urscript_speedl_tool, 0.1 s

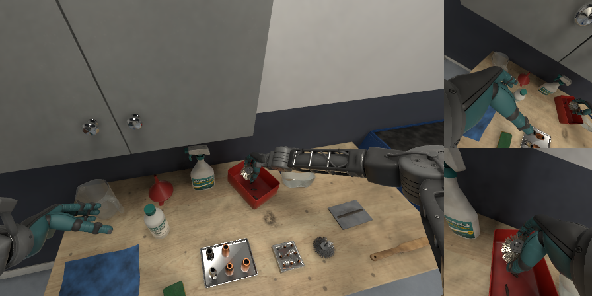R 120 698 532, -28 96 -6, -18 1 98, 69, tips 15 6 125, 21 90 125, 4 91 125, -12 84 122. L -277 435 201, 70 64 32, 66 -42 -62, 96, tips 15 12 123, 21 -106 124, 4 -106 125, -13 -107 122. Base. Head -31 46. Camera 825, 0 72 70, 100 0 0

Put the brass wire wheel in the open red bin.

speedl(in_tool([-0.033, 0.009, 0.145, -0.03, -0.23, -0.01]), a=5) # right
rq_move(112) # right
set_thumb([0.000, 0.000, 0.000]) # right
set_index([0.000, 0.000, 0.000]) # right
set_middle([0.000, 0.000, 0.000]) # right
set_ring([0.000, 0.000, 0.000]) # right
speedl(in_tool([0.000, 0.000, 0.000, 0.00, 0.00, 0.00]), a=5) # left
rq_move(0) # left
set_thumb([0.000, 0.000, 0.000]) # left
set_index([0.000, 0.000, 0.000]) # left
set_middle([0.000, 0.000, 0.000]) # left
set_ring([0.000, 0.000, 0.000]) # left
set_base([0.003, -0.002, 0.00])
set_head([0.00, 0.00])
